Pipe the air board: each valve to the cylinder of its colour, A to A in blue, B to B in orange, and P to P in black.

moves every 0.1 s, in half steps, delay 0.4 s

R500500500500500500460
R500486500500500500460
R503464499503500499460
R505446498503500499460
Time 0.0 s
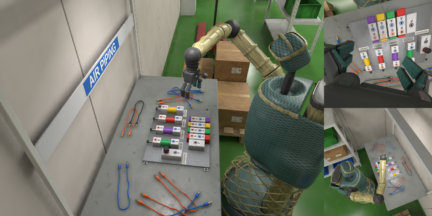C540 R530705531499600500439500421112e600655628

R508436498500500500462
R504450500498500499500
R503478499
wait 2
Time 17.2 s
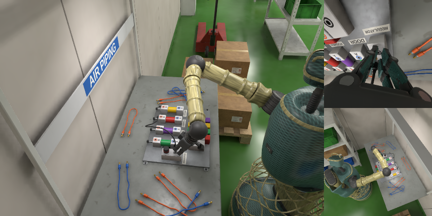C540 R510748462464589528438499421013e540681565

R501482498496532486500e510466485
R499486497494542486500e504478480
R495484493493550487500e501486478
R490478490494556490500e510464469
R483472484496558495500e511458463
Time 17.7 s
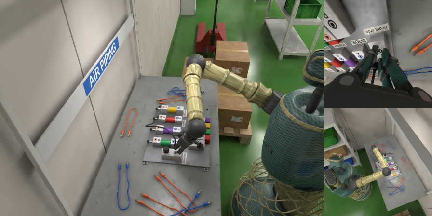C540 R510746462469591529432500426013e540679564

R482472479499558502500
R479484480499556506500
R479498484500552509500
R487522495502542508500
R494542503502532508500
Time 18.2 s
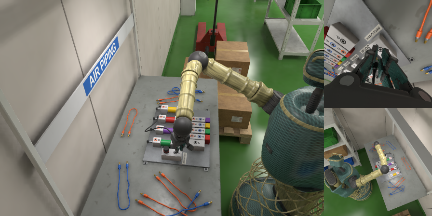C540 R507739459495595532404505472013e542670554

R497552510502520505500
R501546512499510502500
R502526508
hold
R501500498
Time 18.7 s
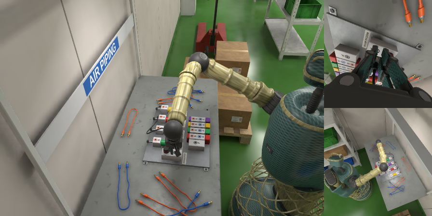C540 R504743457502594533401499511013e541670550

R501500498
hold
hold
R501504498
R503510499
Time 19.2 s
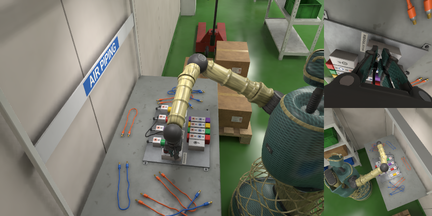C540 R504749459503594533401498515013e540672551

R503512499
R500512500
R500512500
R500512500499500502500
R502508501497500501500
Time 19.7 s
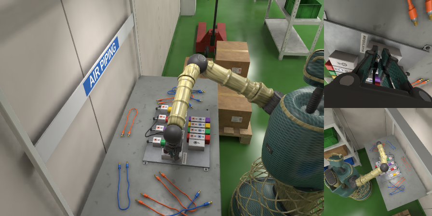C540 R504751459503594533401498515013e540673551

hold
R500508500
hold
R500510500
R502522501496500500500
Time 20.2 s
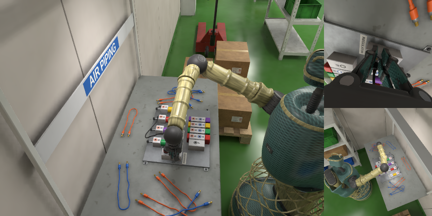C540 R504752459503595532401497515013e540673551

R501536503493500501500
R501538503490500502500
R503542504
R501536503
R502532501
